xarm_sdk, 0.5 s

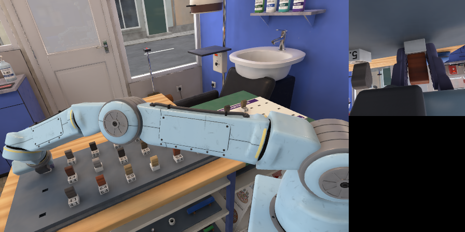R 851 68 41, 44 -36 -82, 64 77 0, 25. Base. Camera 178 362 495, 41 -78 -48, -91 -41 -10
arm.set_servo_cartesian([850.8, 67.5, 41.4, 179.9, 34.8, 140.4])
arm.set_gripper_position(294)
base.move(0.0, 0.0, 0.0)

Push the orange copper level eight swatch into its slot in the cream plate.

arm.set_servo_cartesian([846.0, 62.2, 98.5, 179.9, 34.8, 140.4])
arm.set_gripper_position(0)
base.move(-0.1, -0.2, 0.0)
